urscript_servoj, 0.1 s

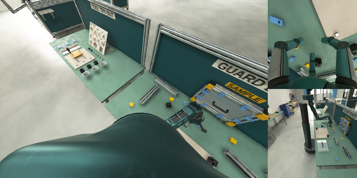R joints 47 18 90 -28 -78 -137, 349 -361 96, 0 -1 -100, 1 100 -1, 60, tips 0 -38 153, 33 19 152, -33 19 152. Torso joints 811. Base. Camera 97 15 841, 52 12 -85, 22 -97 0
servoj([0.8176, 0.3055, 1.5743, -0.4806, -1.3586, -2.3997])
rq_move(152)
set_thumb([0.000, -0.038, 0.153])
set_index([0.033, 0.019, 0.152])
set_middle([-0.033, 0.019, 0.152])
set_torso([0.811])
set_base([0.000, 0.000, 0.0000])

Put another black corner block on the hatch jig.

servoj([0.6631, 0.3192, 1.5444, -0.4923, -1.3615, -2.3625])
set_thumb([0.000, -0.038, 0.152])
set_index([0.034, 0.019, 0.152])
set_middle([-0.034, 0.019, 0.152])
set_base([0.000, 0.000, 0.0006])
